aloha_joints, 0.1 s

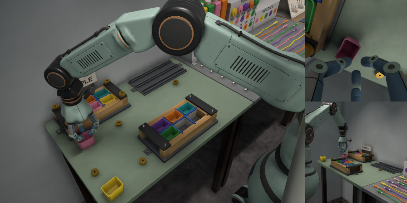R joints -36 50 65 -6 59 -138, 497 375 867, 0 0 -100, -100 5 0, 21, tips 0 -18 146, 16 9 146, -16 9 147. Torso joints 251. Base. Camera -93 534 1496, 59 -46 -67, -65 -76 -5
[-0.626, 0.864, 1.129, -0.110, 1.024, -2.412, 0.15, 0.000, -0.018, 0.146, 0.016, 0.009, 0.146, -0.016, 0.009, 0.147, 0.251, 0.000, 0.000, 0.000]

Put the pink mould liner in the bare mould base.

[-0.624, 0.883, 1.127, -0.111, 1.006, -2.413, 0.15, 0.000, -0.018, 0.146, 0.016, 0.009, 0.146, -0.016, 0.009, 0.146, 0.251, 0.000, 0.000, 0.000]
